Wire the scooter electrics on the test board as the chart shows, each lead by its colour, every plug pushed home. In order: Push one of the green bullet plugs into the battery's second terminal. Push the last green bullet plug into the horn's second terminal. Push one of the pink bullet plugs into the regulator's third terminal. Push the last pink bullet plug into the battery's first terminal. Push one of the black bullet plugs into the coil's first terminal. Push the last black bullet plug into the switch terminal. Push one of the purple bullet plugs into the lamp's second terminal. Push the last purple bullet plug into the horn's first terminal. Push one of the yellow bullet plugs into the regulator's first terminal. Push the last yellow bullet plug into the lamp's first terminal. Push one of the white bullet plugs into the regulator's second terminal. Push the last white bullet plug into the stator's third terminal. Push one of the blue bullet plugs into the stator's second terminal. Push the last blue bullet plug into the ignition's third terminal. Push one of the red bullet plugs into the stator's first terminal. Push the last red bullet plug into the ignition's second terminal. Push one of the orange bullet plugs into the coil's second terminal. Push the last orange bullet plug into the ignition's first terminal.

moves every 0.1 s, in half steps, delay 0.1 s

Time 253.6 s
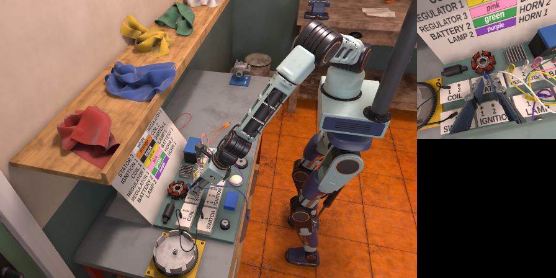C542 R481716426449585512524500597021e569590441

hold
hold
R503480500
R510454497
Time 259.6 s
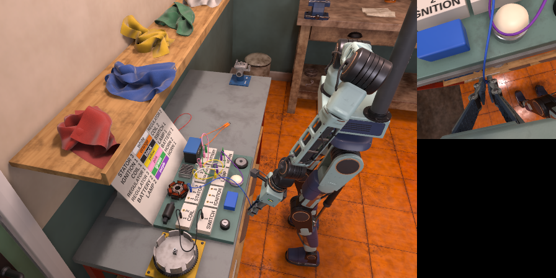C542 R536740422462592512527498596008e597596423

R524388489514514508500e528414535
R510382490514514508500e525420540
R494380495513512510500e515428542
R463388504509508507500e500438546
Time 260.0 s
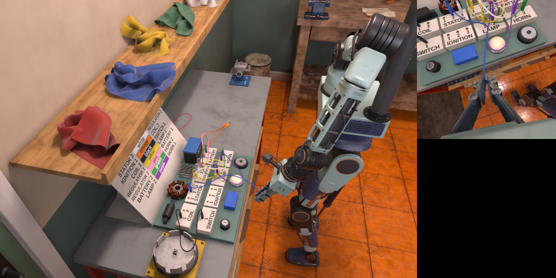C542 R539715420458588524537493593008e602578432

R439400513505504507500e486448547
R417418521501498506500
R401430526496492505500
R393448530493488502500
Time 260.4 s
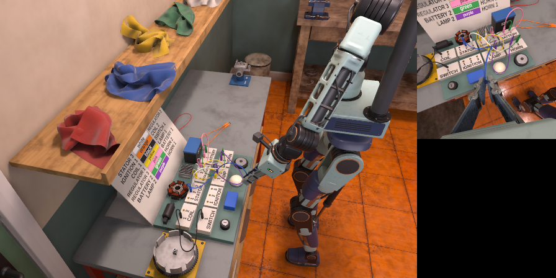C542 R522696424454586523536494593008e597568442

R390468530492484501500
R398508529492486501500
R416544523493488499500
R449566513494492501500
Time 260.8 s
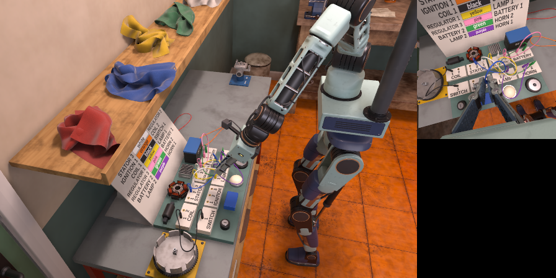C542 R500697430453587514526498596008e583569448

R478568506
R497554500
R504538498
R503520500
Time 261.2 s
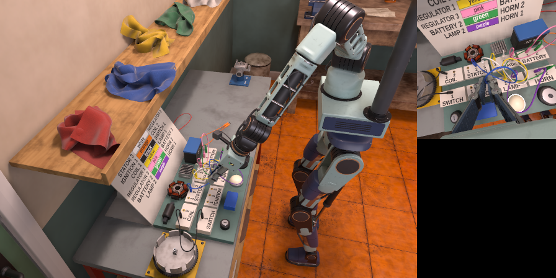C542 R498708430452587512525500597008e580577442

hold
hold
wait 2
R503502500
R504506498502500501500
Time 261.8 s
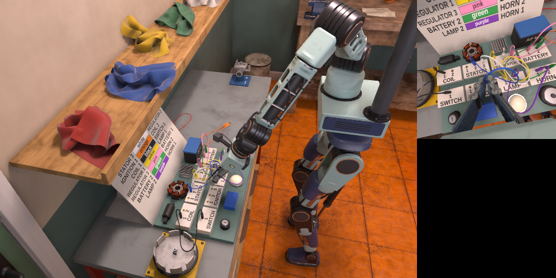C542 R498709430452587512525500597008e580578442

R505508497
R507508495502500501500
R504506498
R499506502
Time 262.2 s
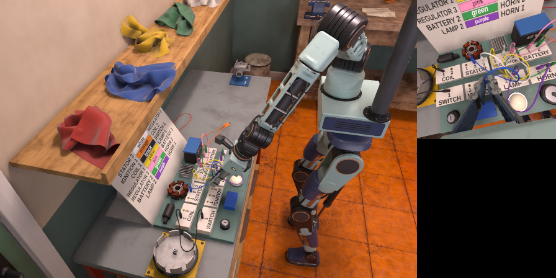C542 R499711429451586513525499597008e582580439

R495506503
R495506503
R496504502
R497504500
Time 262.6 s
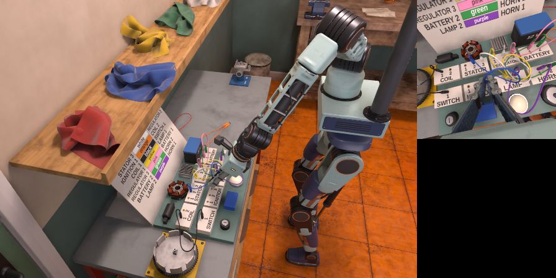C542 R498712430452586513525499597008e581581439

R494504501
R496506502
R496504502
R496504502
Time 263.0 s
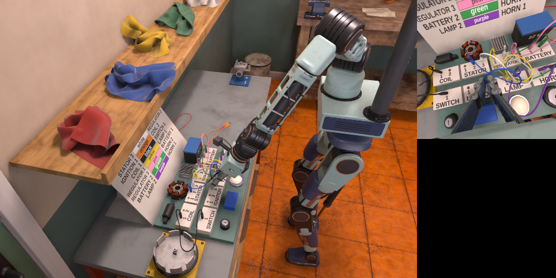C542 R497713430452587513525499597008e580582439

R500500500
hold
hold
hold
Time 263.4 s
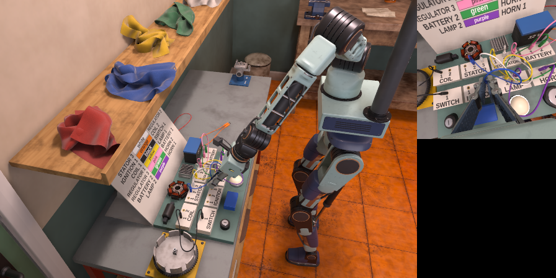C542 R497713430451586513525499597008e580582439

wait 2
R502502501
R502506501
R502508501
R502508501
hold
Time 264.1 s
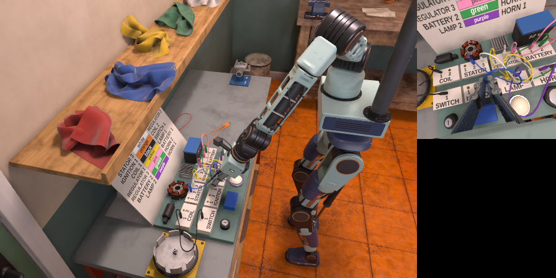C542 R497714430451586513525500597008e580582438

hold
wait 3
R501512498
R501516498
R503518500
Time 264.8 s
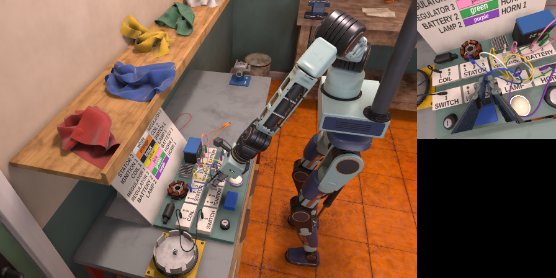C542 R497715430451586513525499597008e580583438

R503518500
R503522500
R503526500
R503526500
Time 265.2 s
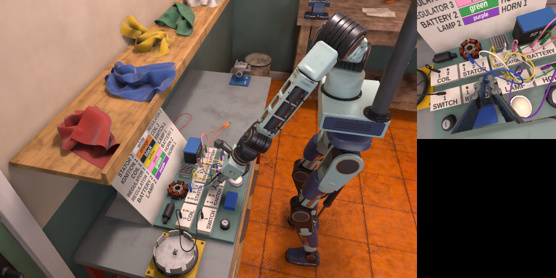C542 R497716430450586513525500597008e581585436

R503526500
hold
hold
R503516500
